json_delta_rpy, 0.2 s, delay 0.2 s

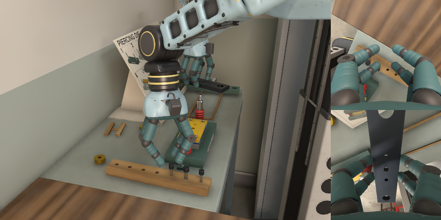R 297 -44 959, -1 -1 -100, -63 -78 1, 39, tips 18 -27 130, 19 28 131, -19 28 131, -19 -27 131. L 384 362 936, -5 20 -98, 97 24 0, 21, tips 19 19 131, 19 -18 131, -19 -18 131, -19 18 131. Base. Camera 376 906 1273, 2 -92 -40, -100 -2 -1

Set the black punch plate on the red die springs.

{"right": {"position": {"x": 6.7, "y": 53.1, "z": 7.4}, "rotation": {"roll": -0.1, "pitch": 0.0, "yaw": -21.0}, "grip": 0.21}, "left": {"position": {"x": 0.1, "y": 0.5, "z": -0.2}}}
